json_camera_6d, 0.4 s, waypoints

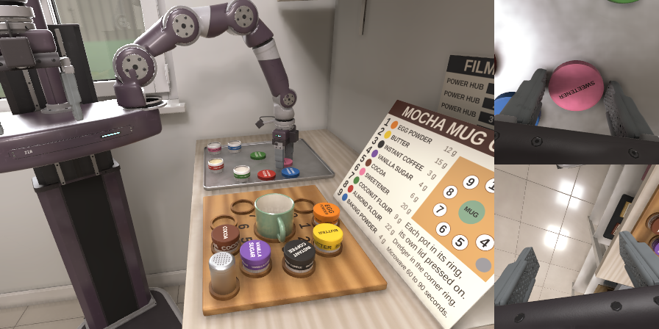R -320 -71 452, 4 91 41, 79 -28 54, 94. L 132 -14 1038, 5 91 41, 50 -38 78, 68. Base. Camera 436, -5 -91 -41
{"right": {"position": [-0.320, -0.071, 0.452], "rotation": [-0.606, -0.303, 0.735, 0.794, -0.281, 0.539], "gripper": 0.094}, "left": {"position": [0.132, -0.014, 1.038], "rotation": [-0.862, -0.168, 0.478, 0.504, -0.378, 0.776], "gripper": 0.068}, "base": [0.000, 0.000, 0.000]}

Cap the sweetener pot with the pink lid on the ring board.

{"right": {"position": [-0.321, -0.071, 0.451], "rotation": [-0.606, -0.303, 0.736, 0.794, -0.282, 0.538], "gripper": 0.094}, "left": {"position": [0.132, -0.013, 1.038], "rotation": [-0.869, -0.163, 0.468, 0.493, -0.378, 0.784], "gripper": 0.028}, "base": [0.000, 0.000, 0.000]}
